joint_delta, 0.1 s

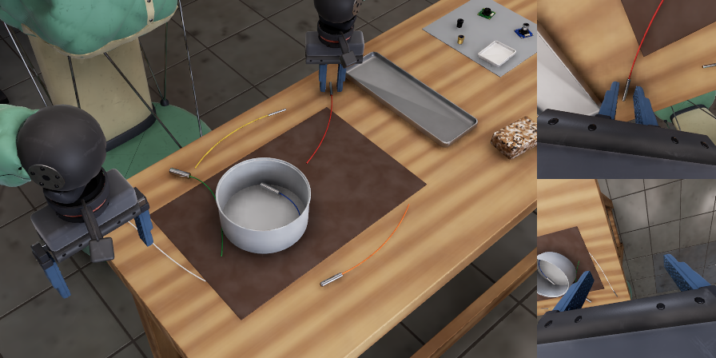R joints 103 57 -92 97 98 -98 40, 798 -388 228, 0 0 -100, 0 -100 0, 110. L joints 88 60 -96 132 84 -85 32, 568 231 14, 0 0 -100, -64 -77 0, 24. Torso joints 465. Camera 1296 -510 922, -51 40 -76, 63 77 -2

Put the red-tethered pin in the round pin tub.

L496500498501491504501476
